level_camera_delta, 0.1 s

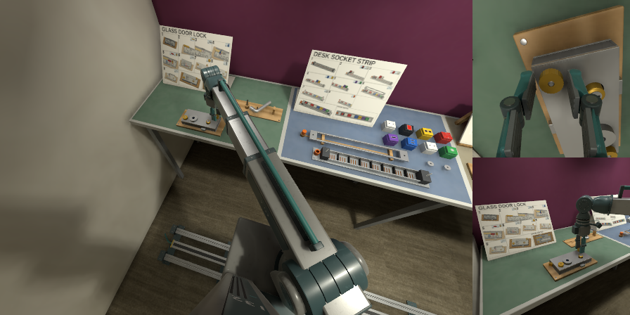R -103 704 662, 0 100 0, -48 0 -88, 33. Camera 1642, 0 86 50, 100 0 0

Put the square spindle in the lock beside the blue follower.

R500497500500500500500
